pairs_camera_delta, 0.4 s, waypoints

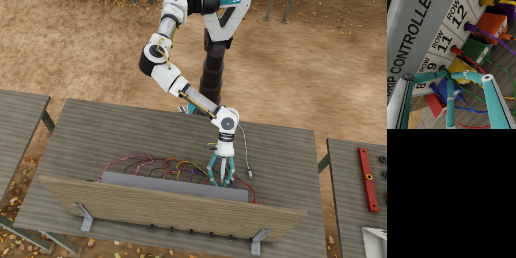R 104 239 1259, -11 96 24, 3 -24 97, 11, tips 0 -20 200, 7 2 196, -8 2 198. Base. Camera 1426, 5 -53 -85

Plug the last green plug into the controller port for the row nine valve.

position x=-4 y=+14 z=-16 rotation rx=-0.1 ry=+0.0 rz=-0.1 grip=-2 thumb thumb_x=+0 thumb_y=+1 thumb_z=+0 index index_x=-13 index_y=-2 index_z=-5 middle middle_x=+14 middle_y=-1 middle_z=-5 | base forward=+0 left=+0 turn_left=+0.0
